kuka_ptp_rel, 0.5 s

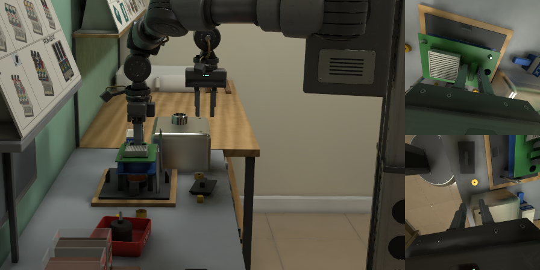R joints 100 18 -110 125 -71 -2 92, 405 -132 951, 0 0 -100, 98 22 0, 29. L joints 90 -12 -119 58 -65 15 -4, 566 -28 877, 0 0 -100, 21 -98 0, 24. Torso joints 774. Base. Camera 101 1509 1333, 18 -95 -26, -98 -19 2

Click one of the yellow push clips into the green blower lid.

R: PTP_REL {A1 -5.51, A2 -9.98, A3 -1.73, A4 -7.00, A5 1.49, A6 -4.10, A7 3.02}
L: PTP_REL {A1 5.25, A2 7.32, A3 4.48, A4 11.98, A5 -3.20, A6 -1.58, A7 8.81}
SET_torso({t1 2.7})
